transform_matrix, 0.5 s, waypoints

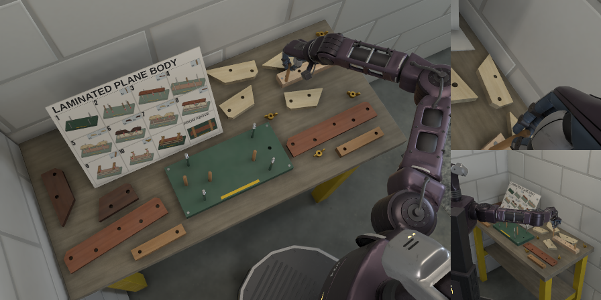R 445 -530 124, 0 0 -100, 96 -29 0, 2, tips 13 31 104, 20 45 105, 5 47 105, -8 35 50, -18 34 46. Base. Camera 297 146 1177, 16 -31 -94, -87 -49 1
matrix: 0.295 0.956 0.000 0.445 0.956 -0.295 -0.001 -0.530 -0.001 0.001 -1.000 0.124; gripper: 0.002; thumb: 0.013 0.031 0.104; index: 0.020 0.045 0.105; middle: 0.005 0.047 0.105; ring: -0.008 0.035 0.050; little: -0.018 0.034 0.046
base: 0.000 0.000 0.000

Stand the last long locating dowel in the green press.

matrix: 0.042 0.999 0.002 0.412 0.999 -0.042 0.003 -0.412 0.003 0.002 -1.000 0.128; gripper: 0.000; thumb: 0.013 0.038 0.102; index: 0.019 0.042 0.104; middle: 0.005 0.043 0.103; ring: -0.008 0.035 0.049; little: -0.018 0.034 0.045
